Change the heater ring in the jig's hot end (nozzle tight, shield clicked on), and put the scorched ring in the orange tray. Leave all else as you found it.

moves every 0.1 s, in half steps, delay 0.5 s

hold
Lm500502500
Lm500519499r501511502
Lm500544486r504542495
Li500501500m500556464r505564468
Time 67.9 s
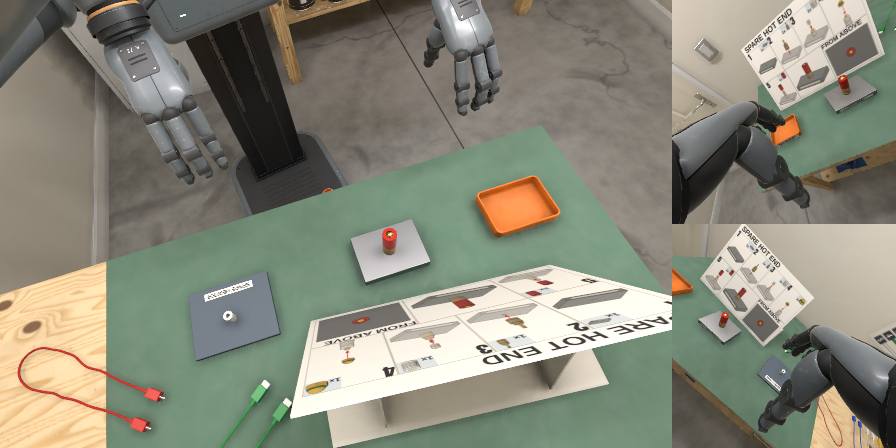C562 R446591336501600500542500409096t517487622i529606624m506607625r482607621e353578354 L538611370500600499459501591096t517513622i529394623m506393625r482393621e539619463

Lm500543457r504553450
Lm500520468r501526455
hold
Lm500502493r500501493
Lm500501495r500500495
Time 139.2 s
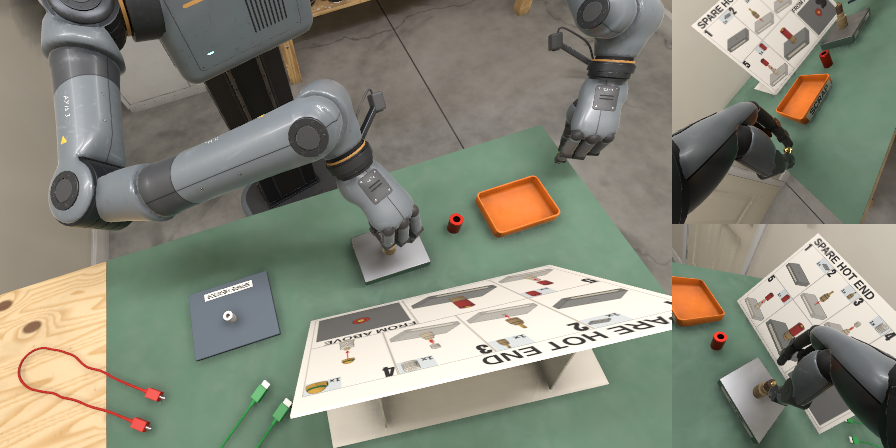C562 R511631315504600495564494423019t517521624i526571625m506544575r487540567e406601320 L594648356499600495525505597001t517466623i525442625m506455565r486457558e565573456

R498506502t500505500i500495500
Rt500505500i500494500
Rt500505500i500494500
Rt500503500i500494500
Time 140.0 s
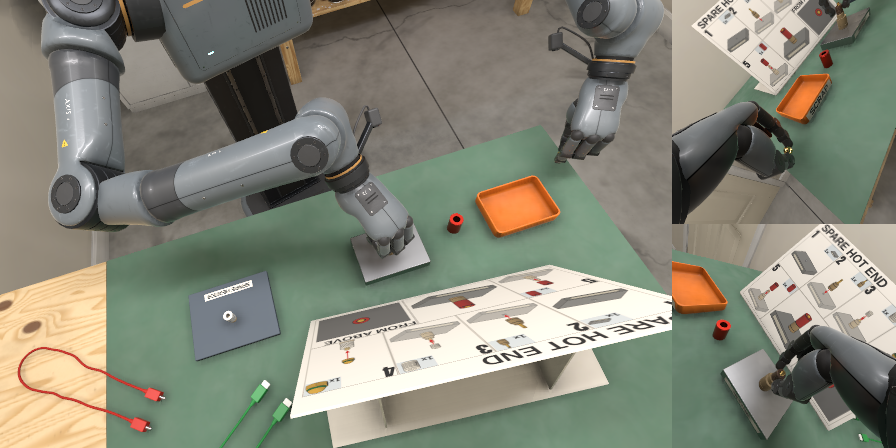C562 R509639315504600495564494423004t517532624i525561625m506544575r487540567e403603321 L594648356499600495525505597001t517466623i525442625m506455565r486457558e565573456

R500470500m500500497r500500497
R498458500t503511497m500500497r500500497
R504452499500498500500m500500497r500500497
R530460509500494500500m500500497r500500497
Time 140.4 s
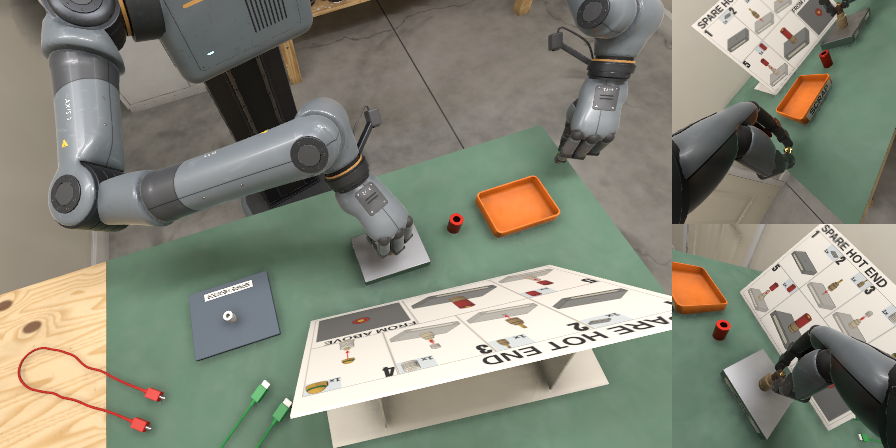C562 R509639315504600495564494423002t517532624i525559625m506544574r487540566e403603321 L594648356499600495525505597001t517466623i525442625m506455565r486457558e565573456

R560474520502488502500
R584488526500482500500m500500497r500501497e571494510
R594500529500480500500e576498518
R596504528500480500500t504511497m500500497r500501498e579494523
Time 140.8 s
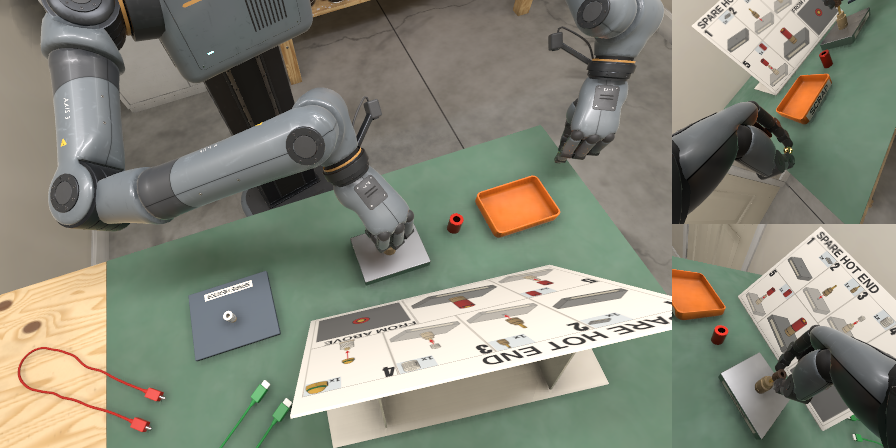C562 R509632315504600495564494423001t515533623i525559625m506544570r487540562e404601320 L594648356499600495525505597001t517466623i525442625m506455565r486457558e565573456

R596504528500480498500e580488527
R596504530500480498500m500501498r500501499e579490533
R596506530500480498500e577484538
R599506532500480498500e576466540
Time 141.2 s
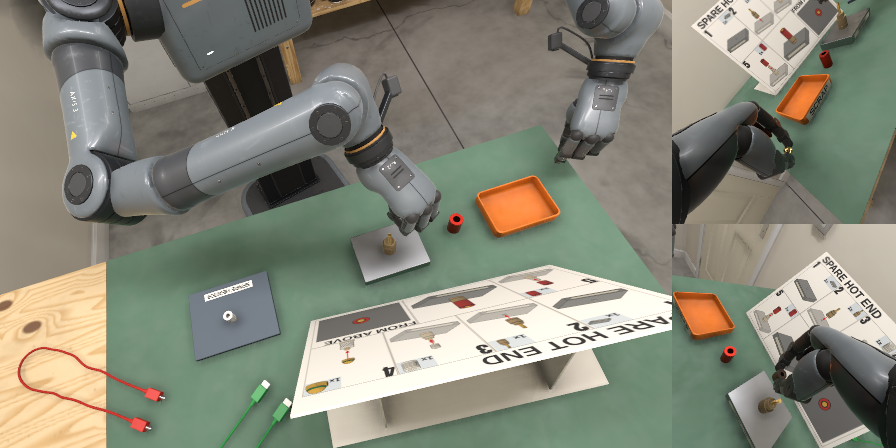C562 R526628320503600497573495432001t516533623i525559625m506544567r487541558e419599322 L594648356499600495525505597001t517466623i525442625m506455565r486457558e565573456

R596508530500480498500e576450544
R592516527499482496500e574464554
R585530524499482496500e568478566
R553550515e547492551
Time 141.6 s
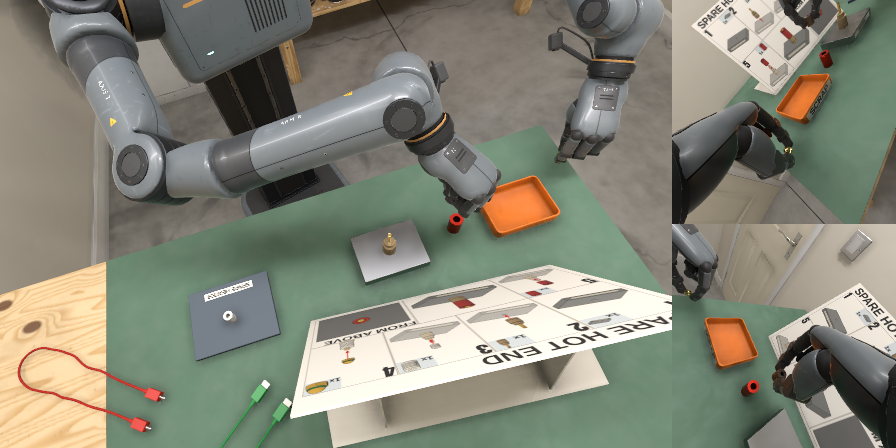C562 R544628326503600497581496442002t516533623i525559625m506545564r487542557e437595329 L594648356499600495525505597001t517466623i525442625m506455565r486457558e565573456

R523558506499496496500e520500525
R506546499499498496500e508508509
R499530496e505508503
R500518500e502500502
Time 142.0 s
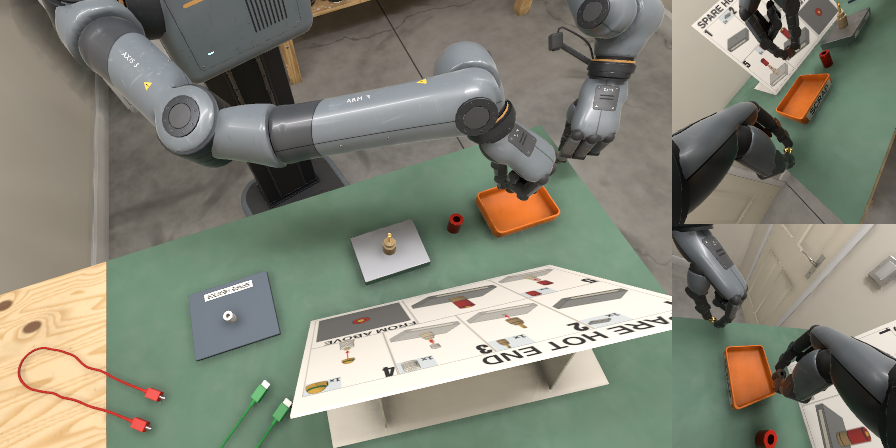C562 R565631332504600498589496454002t516533623i525559625m506545564r487542557e454587342 L594648356499600495525505597001t517466623i525442625m506455565r486457558e565573456

R500508500
R500502500
R500502500
hold
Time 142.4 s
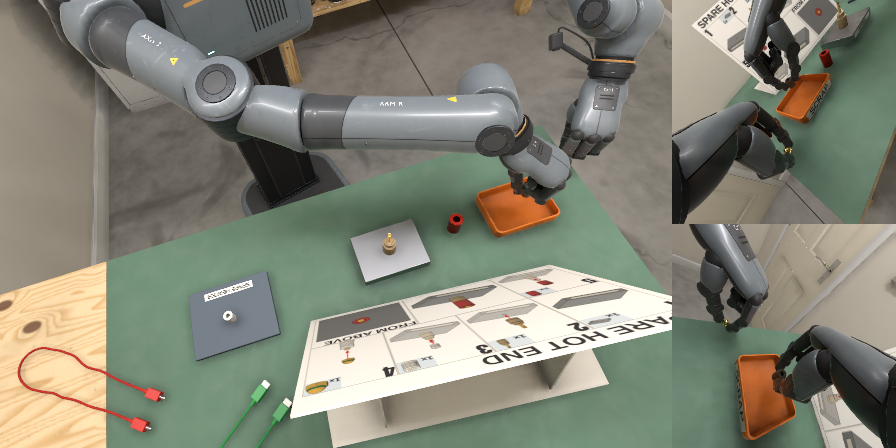C562 R570642334505600498590495457002t516533623i525559625m506545564r487542557e457588345 L594648356499600495525505597001t517466623i525442625m506455565r486457558e565573456

Lt502495499i499507498
hold
hold
R498516500e502494502
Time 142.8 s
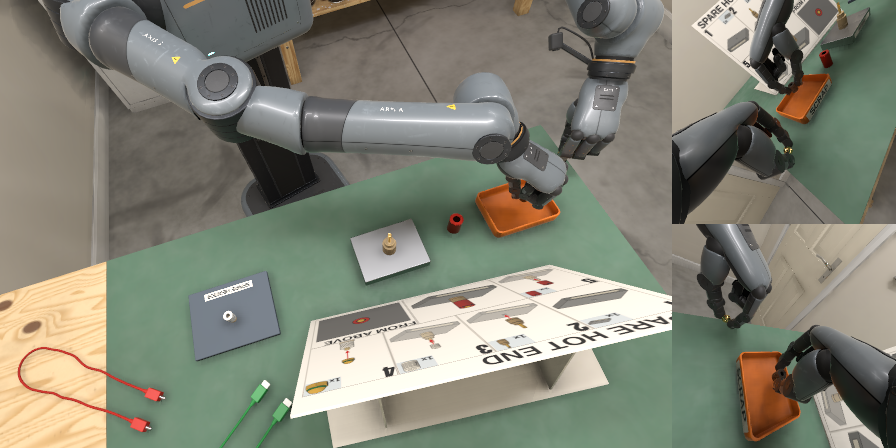C562 R570644334505600498590494457002t516533623i525559625m506545564r487542557e457587346 L594648356499600495525505597001t517466623i525442625m506455565r486457558e565573456

R498530500e503498506
R500532500e506504509
R500530500e506508509
R500522500e505506507
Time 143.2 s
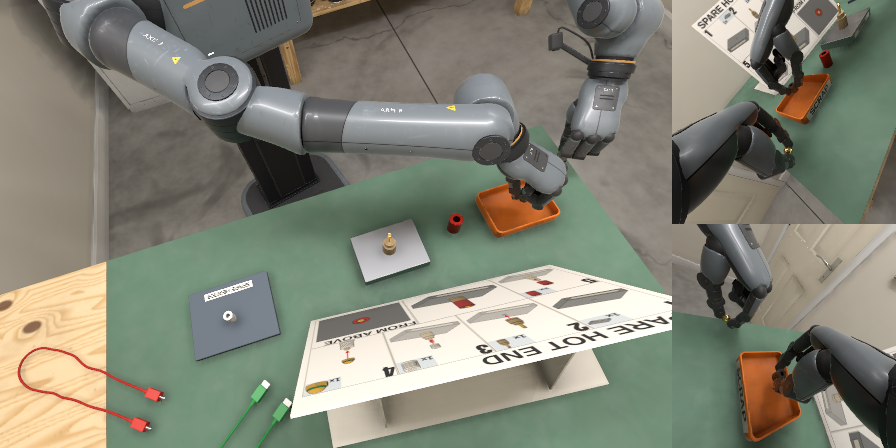C562 R570644334505600498590494457002t516533623i525559625m506545564r487542557e457587346 L594648356499600495525505597001t517466623i524442625m506455565r486457558e565573456

R498514498e505502503
R498506500
hold
R500500500
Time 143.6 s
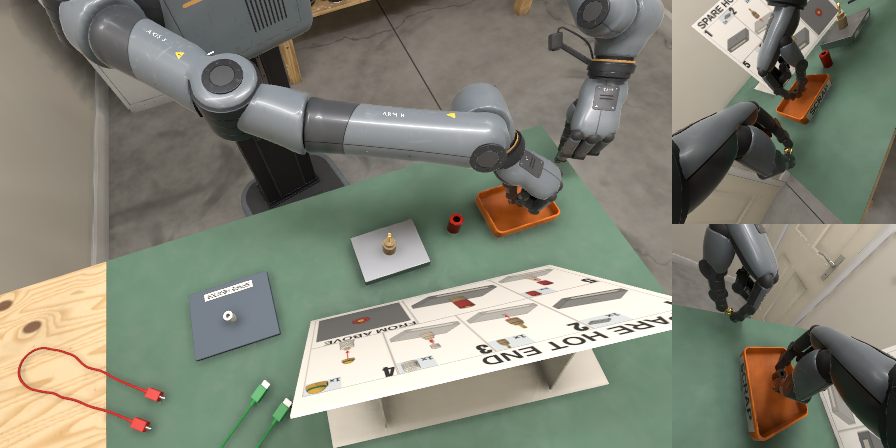C562 R570650334505600498590495457002t516533623i525559625m506545564r487542557e458588347 L594648356499600495525505597001t517467623i524443625m506455565r486457558e565573456

hold
hold
R500500500500498500500t503508498i499492497
R500498500500496500500t501503499i500497499
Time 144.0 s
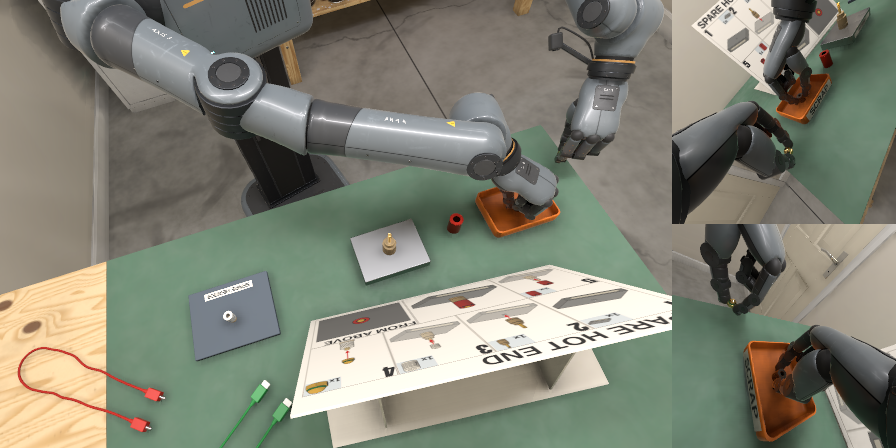C562 R570652334505600498590494457002t516533623i525559625m506545564r487542557e458588348 L594648356499600495525505597001t517467623i524443625m506455565r486457558e565573456

R498498500500496500500t500499500i500501500
R498498500500496500500t500499500i500501500
R500498500500494500500t500498500i500502500
R500494500t500498500i500502500
R498480500500502500500t500494500i500506500m500500502r500499501e499482492
